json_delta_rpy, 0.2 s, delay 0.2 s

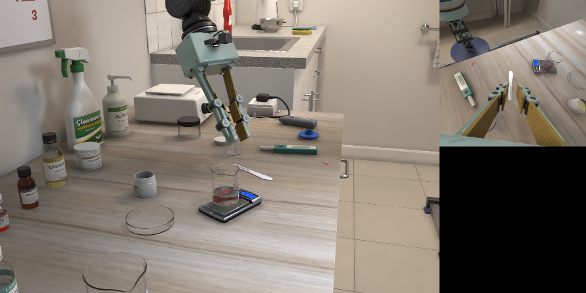R 870 87 90, -44 35 -83, 61 79 1, 25. Camera 639 1022 404, 26 -90 -34, -96 -27 -1

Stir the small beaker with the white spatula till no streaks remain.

{"arm": {"position": {"x": 0.0, "y": 1.1, "z": -1.1}, "rotation": {"roll": 0.2, "pitch": -0.3, "yaw": 0.6}}}
